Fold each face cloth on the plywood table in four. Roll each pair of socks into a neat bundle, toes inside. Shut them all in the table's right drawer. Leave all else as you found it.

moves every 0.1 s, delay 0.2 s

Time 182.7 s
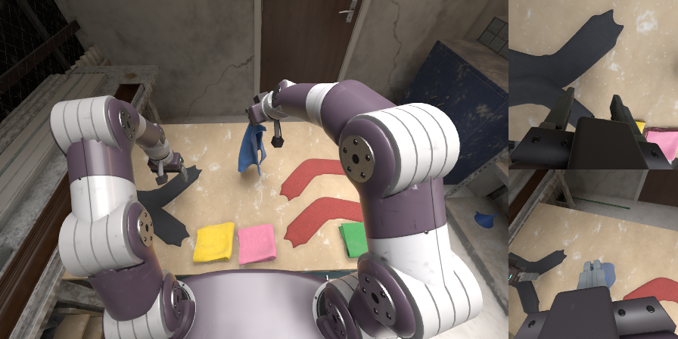C552 R499608388465571562587500549003e538542290 L429661366500600509600500500062e440554312 E500552

hold
hold
hold
hold
hold
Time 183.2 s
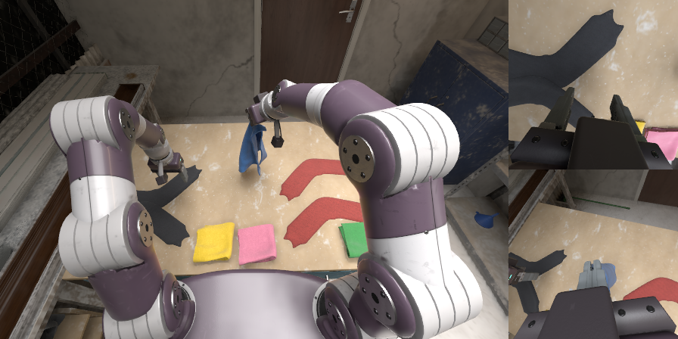C552 R499608388465571562587500549003e538542290 L429661366500600509600500500062e440554312 E500552

hold
hold
hold
R500497500 L506495498501501500483
R500494501 L513491497503501500500
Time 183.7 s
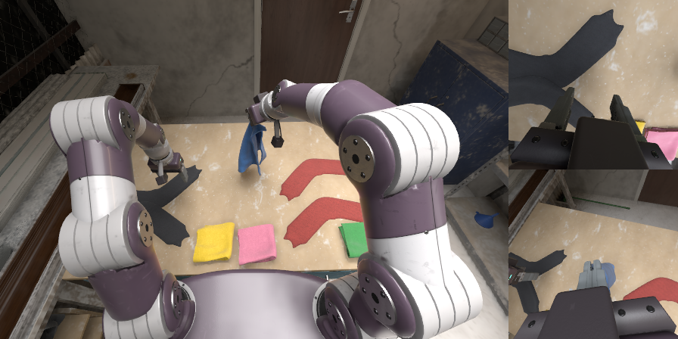C552 R499608388465571562587500549003e538542290 L429661366500600509600500500062e440554312 E500552

R499491503 L521487495505502500500
R499488504 L526483495506502500500
R499487505 L528482496507502500500
R498487506 L528483496507502499500
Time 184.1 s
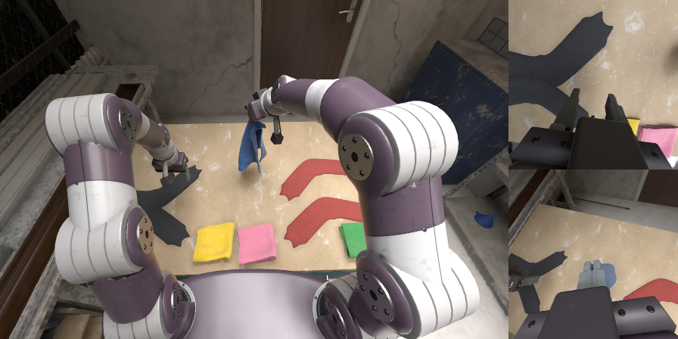C552 R499606389465571562587500549003e538542290 L436657364500599514600500498045e443551309 E500552

R498487506 L528483496507502499500
R497488506 L528483497507503499500
R498487506 L529483498507503499500
R498486507 L529483499507503499500
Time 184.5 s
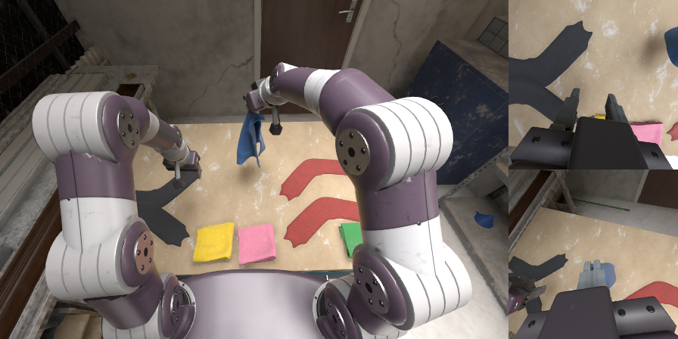C552 R498601392465571561587500549003e537542292 L448649363501597525600500494045e449544301 E500552

R498487507 L529483501507503499500
R498487507 L530484501508502499500
R498486507 L530484501508503498500
R498486507 L530484501508504498500
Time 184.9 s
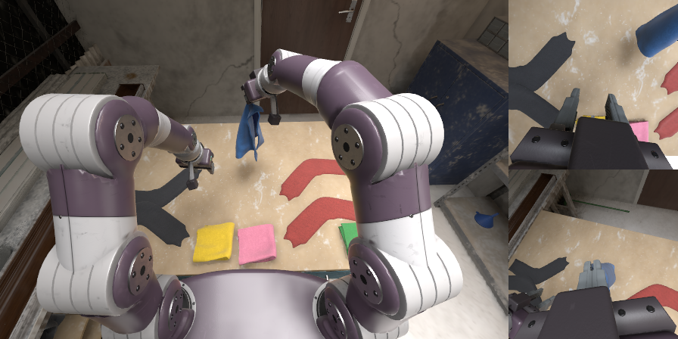C552 R497595396465571561587500549003e536542294 L460642363503593535600500490045e454540294 E500552

R497486507 L530484502509503498500
R497486508 L531484502509503498500
R498485508 L532485502509504498500
R498485508 L532485502509504498500
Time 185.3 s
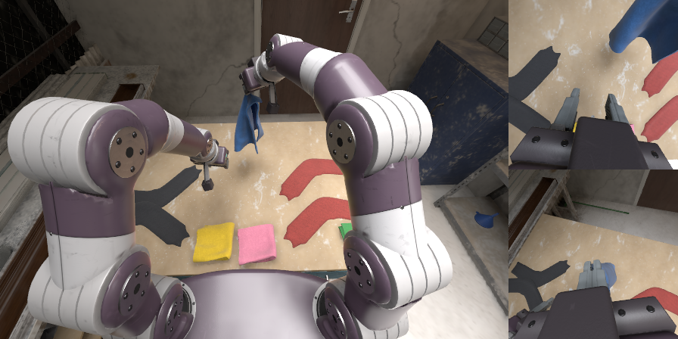C552 R496590400465571561587500549003e536543297 L473636364507588547599500486045e458538288 E500552

R498485508 L532486502509503498500
R498485508 L531487502508503498500
R498488506 L525489502507503499500
R499491504 L518492502505502499500e503505495
